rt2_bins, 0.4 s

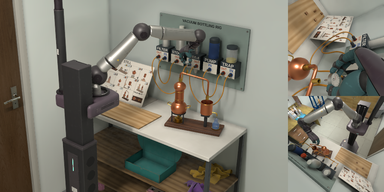R 591 -254 435, 33 -1 -95, 3 100 0, 22, tips 15 27 124, 23 63 125, 6 66 125, -10 42 56, -22 41 51. Base. Camera -1631 -1690 1354, 72 57 -40, 63 -78 1

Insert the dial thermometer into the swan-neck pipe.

0 126 126 107 126 131 121 234 128 128 128 128 128 128 128 128 128 128 128 128 128 128 128 128 128 128
